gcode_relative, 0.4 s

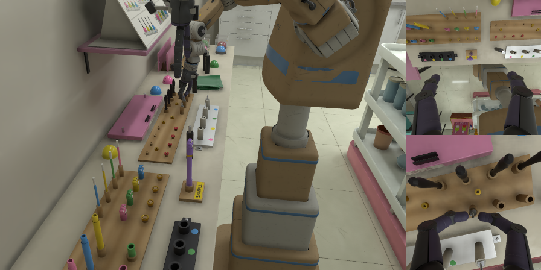R 427 -320 55, 20 -5 -98, -26 -97 0, 15, tips 0 -16 130, 0 16 131. L 342 225 409, 0 0 -100, 0 -100 0, 126, tips 0 75 146, 0 -74 147. Base. Camera 214 1003 677, 8 -85 -52, -99 -11 3

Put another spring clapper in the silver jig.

T1 G91 G1 X-0.1 Y0.2 Z-7.6 A0.0 B0.0 C0.0 S4.3
T1 M100 (thumb) 0.0 6.9 0.2
T1 M100 (index) 0.0 -5.9 -0.1
T2 G91 G1 X0.3 Y0.0 Z0.0
